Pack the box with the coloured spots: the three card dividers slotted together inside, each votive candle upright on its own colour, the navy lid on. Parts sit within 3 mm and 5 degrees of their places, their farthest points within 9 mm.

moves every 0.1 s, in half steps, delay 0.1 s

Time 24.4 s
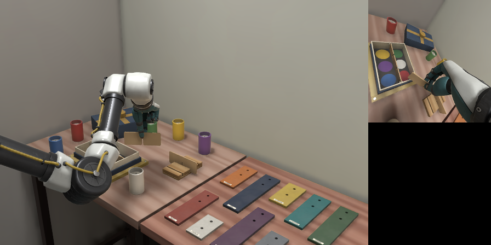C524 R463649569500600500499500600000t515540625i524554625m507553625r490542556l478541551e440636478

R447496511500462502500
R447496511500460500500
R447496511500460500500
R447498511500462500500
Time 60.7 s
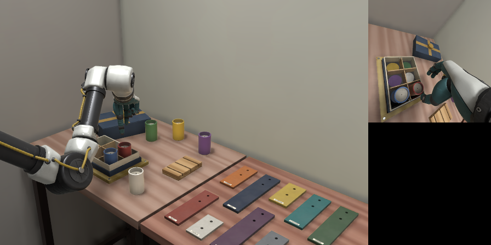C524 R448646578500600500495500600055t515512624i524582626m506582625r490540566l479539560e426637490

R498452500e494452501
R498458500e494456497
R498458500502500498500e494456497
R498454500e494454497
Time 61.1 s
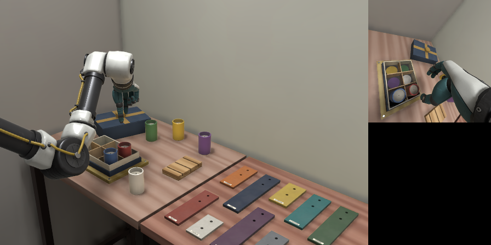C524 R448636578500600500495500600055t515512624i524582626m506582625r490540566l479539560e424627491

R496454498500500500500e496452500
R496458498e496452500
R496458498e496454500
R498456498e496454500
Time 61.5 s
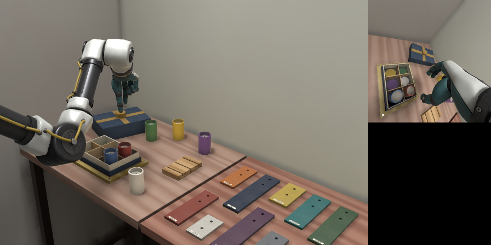C524 R448628578500600501495499600055t515512624i524582626m506582625r490540566l479539560e423618491

R498456498e496454500
R498456500e496454500
R498456500e496454500
R498456498e498454500
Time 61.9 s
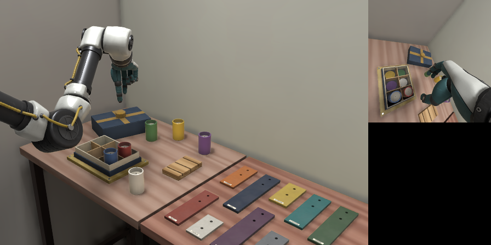C524 R448619578500600500495500600055t515512624i524582626m506582625r490540566l479539560e422608491

R496456498e498454498
R496462498e498456498
R498468498e496460496
R498480498e498474498
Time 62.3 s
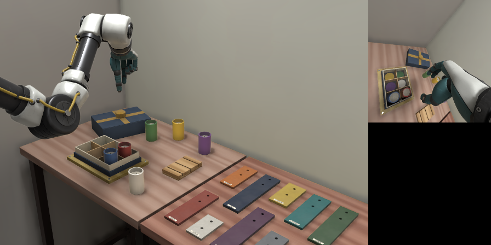C524 R448610578500600500495500600055t515512624i524582626m506582625r490540566l479539560e421599490

hold
hold
R496496500500500500500
hold
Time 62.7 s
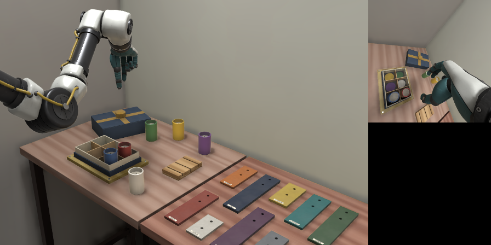C524 R448609578500600500495500600055t515512624i524582626m506582625r490540566l479539560e421596490

hold
hold
B503495506
R498494498 B509485518
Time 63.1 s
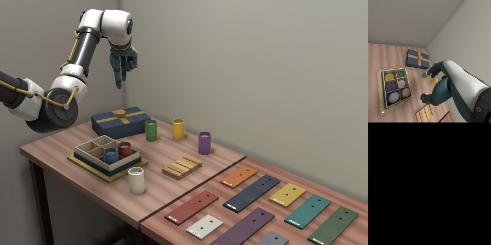C524 R448608578500600500495500600055t515512624i524582626m506582625r490540566l479539560e420596490

B516473532
B522463544
B528455555
B532450562
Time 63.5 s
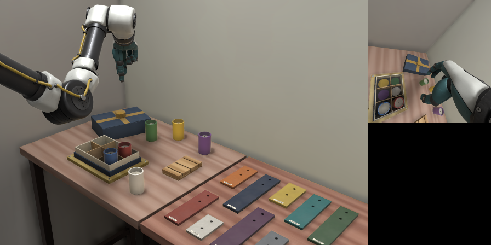C524 R448608595500600500484500599055t515512624i524582626m506582625r490540566l479539560e429596502

B534448564
B533449563
B529454557
B525460549
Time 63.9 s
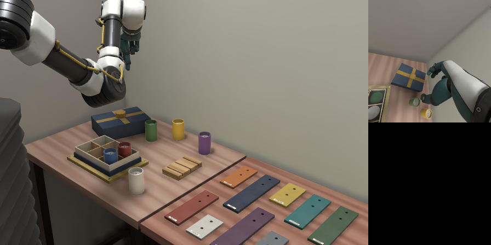C524 R447609623500600500468500595055t515512624i524582626m506582625r490540566l479539560e443596531

B519469538
B512481525
B505492511
hold
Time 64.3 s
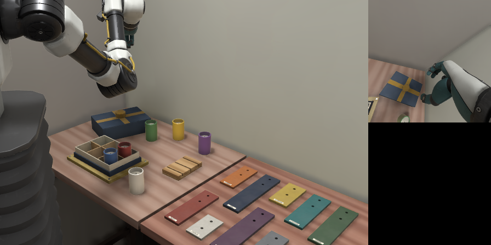C524 R440609643500600500456500590055t515512624i524582626m506582625r490540566l479539560e448596550

hold
hold
hold
hold
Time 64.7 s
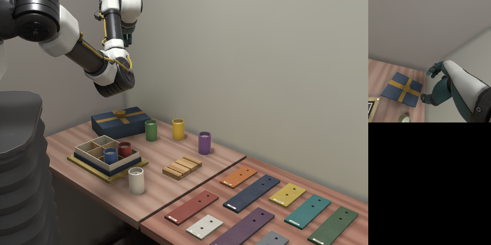C524 R439608641500600500456500590055t515512624i524582626m506582625r490540566l479539560e448596550

hold
hold
hold
R511508491500506500500
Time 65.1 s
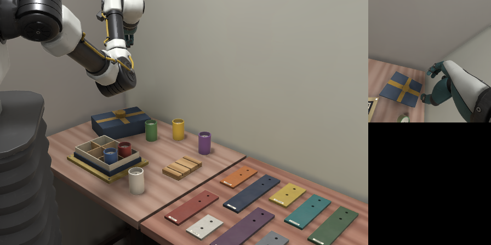C524 R440608642500600500456500590055t515512624i524582626m506582625r490540566l479539560e449596551

R529524489500512500500
R552544483500518500500
R566556478500524500500
R575564475500528500500
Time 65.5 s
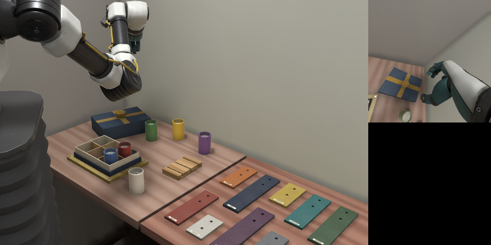C524 R448615640500600500465500594055t515512624i524582626m506582625r490540566l479539560e453597546

R573564474500528500500
R573564474500528498500
R573566474500528498500
R575566475502530500500
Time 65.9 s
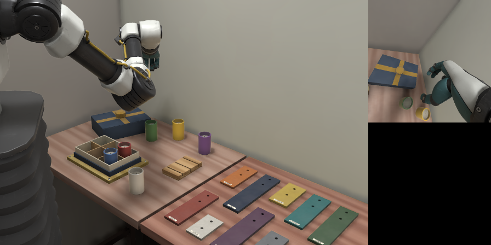C524 R463629635500600500485500599055t515512624i524582626m506582625r490540566l479539560e463599535

R575564475502530500500
R577566473500528498500
R573564474500528498500
R570566476500528498500
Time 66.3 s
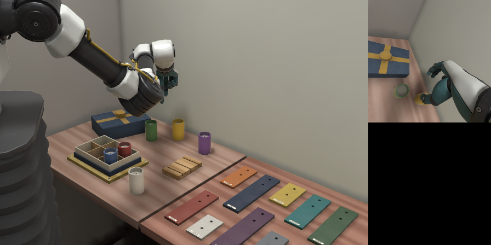C524 R477642631500600500503500600055t515512624i524582626m506582625r490540566l479539560e469600527

R562562480500524500500
R542556484500516500500
R519542492500508498500
R504522496500504498500
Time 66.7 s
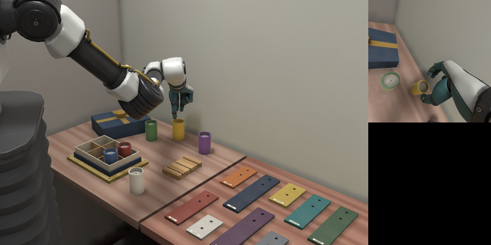C524 R491656627499600500520500598055t515512624i524582626m506582625r490540566l479539560e469601525

hold
hold
hold
R498514500
R498530502
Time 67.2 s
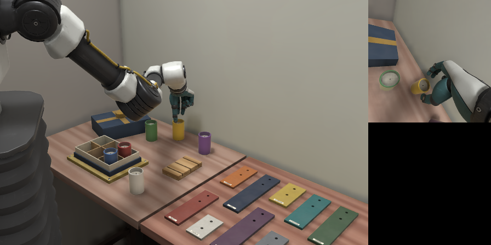C524 R491659627500600500522500598055t515512624i524582626m506582625r490540566l479539560e467602525

R496536500
R498530500t500505500i500495500m500495500
R498520498
Rt500505500i500495500m500495500
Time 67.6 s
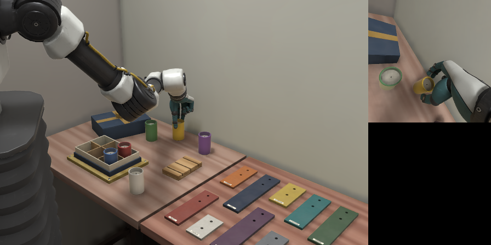C524 R491666627500600500521500598053t515512624i524581626m506581625r490540566l479539560e464603527

R498498498t500504500i500494500m500495500
Rt500504500i500494500m500495500
Rt500504500i500494500m500498500
Rt500501500i500498500
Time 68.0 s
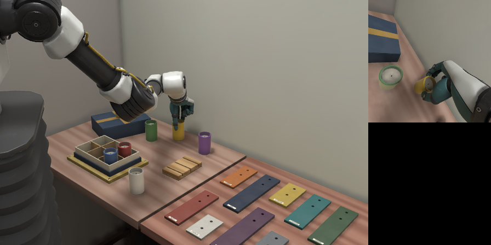C524 R491667627500600500521500598041t515518624i524573626m506574625r490540566l479539560e463604528

Rt500506499i499497499m500497499r500500499l500500499
Rt501512498i499494498m500494498r500500497l501500497
R498494498t501515497i499493498m500493498
R498480498r500500497l501500497
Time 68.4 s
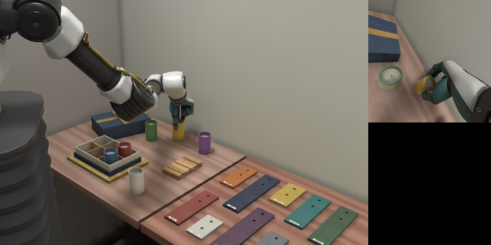C524 R491667627500600500521500598040t515518624i524572626m506574625r490540565l478539559e463604528

R498458500t501514497i499492498m500492498r500500497
R498428500l500500498
R494400495500498500500i499492499r500501497l500500498
R477394486500490500500
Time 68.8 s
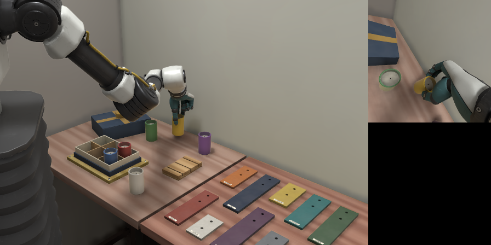C524 R491661627500600500522500598039t515519624i524572625m506573625r490540561l479539556e466602526

R444416471500478500500t501515498r500501497l501501498
R416448456500468502500
R400476447500462502500m500493498r500501498l500501498
R395492444500460502500
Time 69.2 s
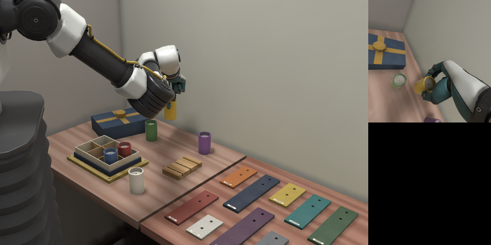C524 R482644622501600500508500600039t515519624i524572626m506573625r490541558l479540553e477596517

R395498444500458500500
R395498444500458500500t501515497r500501499l500501499
R395498444498458502500
R396496446498458502500
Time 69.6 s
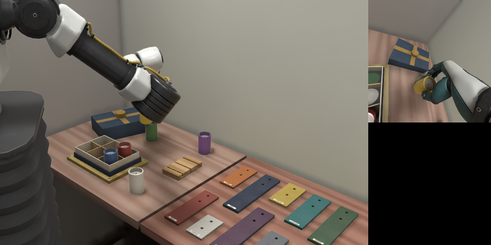C524 R461643611501600501479500598039t515519625i524572626m506573625r490542556l478541552e480596507

R396496448500458502500
R392498446500458502500
R394498446500460500500
R394496446500458500500
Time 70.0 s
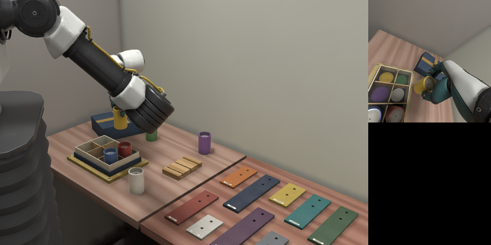C524 R440643599500600500452500588038t515519624i524572626m506573625r490543556l478542551e475602502

R396496448500460502500
R411504458500466502500
R440518471500476500500
R471520485498488500500
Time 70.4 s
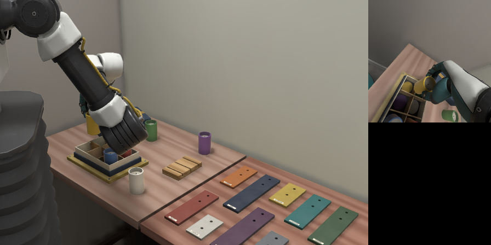C524 R421644589500600501431500573038t515519624i524572626m506573625r490543556l478542551e459614498

R488512495
hold
hold
hold
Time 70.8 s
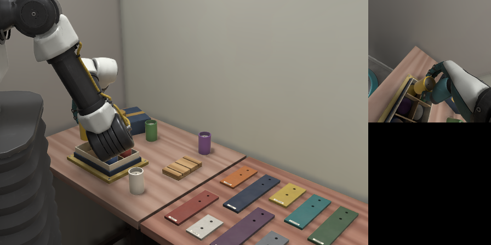C524 R416647587500600500426500567038t515519624i524572626m506573625r490543556l478542551e453617497

hold
hold
hold
R498498502
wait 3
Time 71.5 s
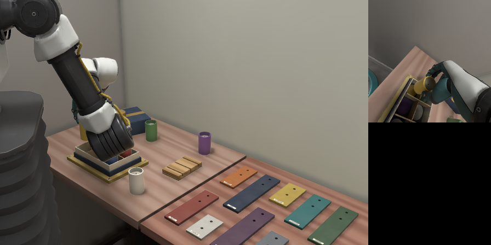C524 R416647587500600500426500567038t515519624i524572626m506573625r490543556l478542551e453617497

R496514500
R498534500498500498500
R498554500
R498562500
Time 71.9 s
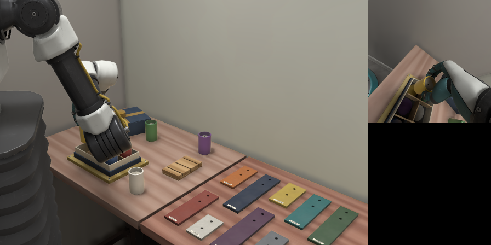C524 R416651587500600499426501567038t515519624i524572626m506573625r490543556l478542551e450618496

R498558500
R498548500
R498532500
R498518500
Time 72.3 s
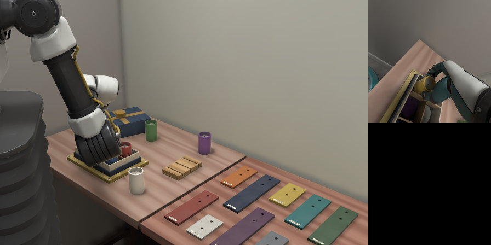C524 R416664587501600499426501567038t515519624i524572626m506573625r490543556l478542551e445620495

R498506500
hold
hold
Rt501511498i499494499m500495499
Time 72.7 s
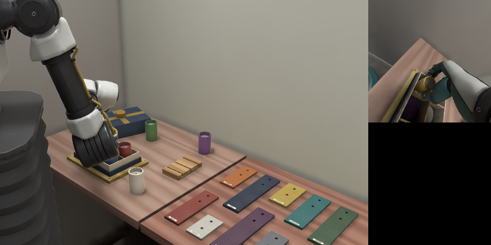C524 R416666587501600499426501567038t515519624i524572626m506573625r490543556l478542551e444620494

Rt500504500i500498500m500498500
Rt500499500i500501500m500501500
Rt500497500i500503500m500503500
Rt500495500i500505500m500505500
Rt500495500i500507500m500506500r500500503l501498502
Rt500498500m500504500r500499504l501497503
Rr500498507l500498505
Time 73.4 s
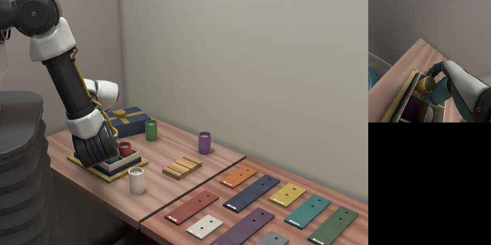C524 R416666587501600499426501567051t515513625i524579626m506579625r490542558l479540552e444620494

R500486500r500499504
R500466500502500500500r499501503l500500502
R514450501502508500500t500498500i500502500m500502500r500500502l501500502
R536442503502520500500r500500502
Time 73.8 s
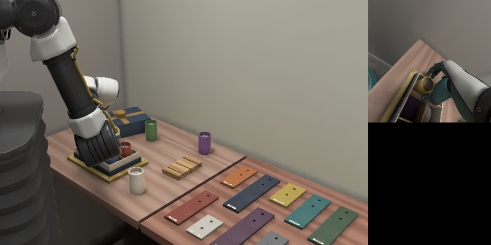C524 R416663587501600500426501567052t515513625i524580626m506580625r490541563l478539556e446620494

R556454507500530500500l500500502
R566476508500536500500r500499501
R570492508500538500500r500499501l500500502
R572498508500538500500r500499501
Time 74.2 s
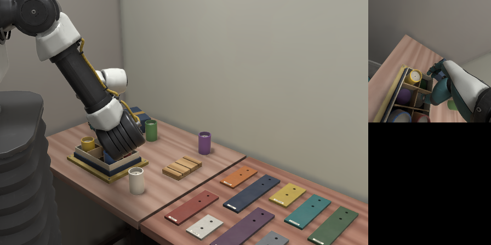C524 R428655588500600500443500582056t515512625i524582626m506582625r490541565l478539559e460613493

R569498510500538500500
R569498510500540500500
R571498510500540500500
R572498508500540498500
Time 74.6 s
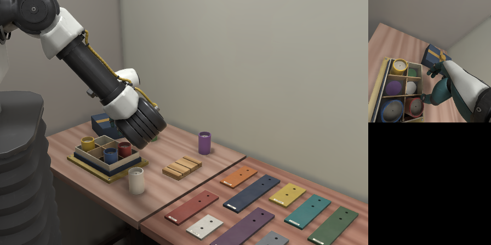C524 R443655590500600500468500595056t515511625i524582626m506582625r490540566l479539560e472604491

R572498508500540498500
R571498510500538498500
R571498510500538500500
R571498510500540500500
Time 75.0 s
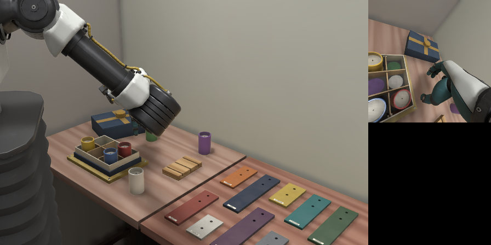C524 R459655593500600500495500600056t515511625i524582626m506582625r490540566l479539560e481596491

R572498508500540498500
R570498508500538498500
R570496508500538500500
R571498510500540500500
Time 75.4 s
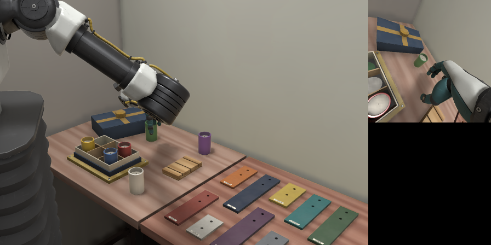C524 R472655594500600500519500598056t515511625i524582626m506582625r490540566l479539560e486590493

R571498510500540498500
R571498510500540498500
R570496508500538498500
R570496508500538500500
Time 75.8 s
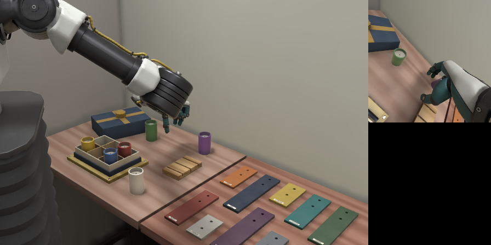C524 R489655597500600500549500587056t515511625i524582626m506582625r490540566l479539560e488587496

R572496508500538500500
R570498508500538498500
R570498508500538498500
R567498510500538500500
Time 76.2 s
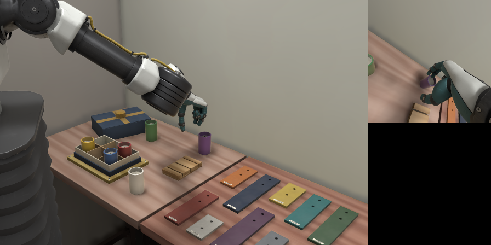C524 R503655598500600500569500573056t515511625i524582626m506582625r490540566l479539560e487588501

R558506507500532500500
R538520505500520498500
R516524501500510498500
R504512500
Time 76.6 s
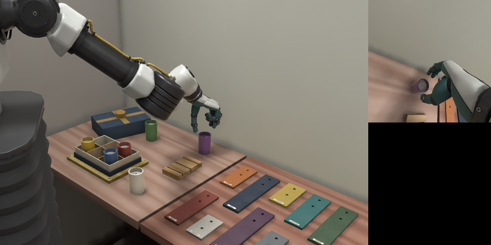C524 R515657600499600500583501556056t515511625i524582626m506582625r490540566l479539560e483592506

hold
hold
hold
R494514499
R494530501
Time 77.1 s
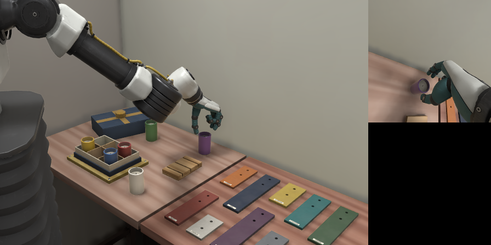C524 R515659600500600500584500555056t515511625i524582626m506582625r490540566l479539560e481594507

R494536501
R496530502t500505500i500495500m500495500
R498518500
R500506500t500505500i500495500m500495500
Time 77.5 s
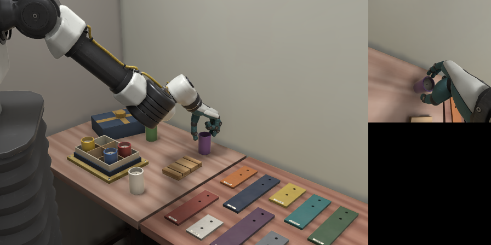C524 R515666600500600500584500555054t515512625i524581626m506581625r490540566l479539560e476600509

Rt500504500i500494500m500495500
R498498498t500504500i500494500m500495500
Rt500504500i500493500m500495500
Rt500501500i499498500m500499500
